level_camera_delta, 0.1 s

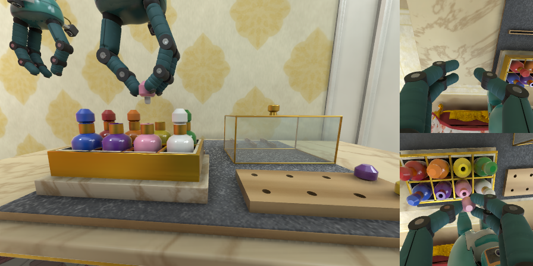R -79 -43 195, 10 99 -1, 99 -10 -7, 10, tips 0 -13 144, 12 14 146, -12 14 146. L -339 -102 314, 1 100 1, 100 -1 -9, 22, tips 0 20 145, 12 -19 146, -12 -19 147. Base. Head 5 8. Camera 919, 0 14 99, 100 0 0

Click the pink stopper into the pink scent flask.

R498516501501500500490t500529482i500475488m500476488 L500500500500500500501t500499500i500499500m500500500 B500500500 E499500
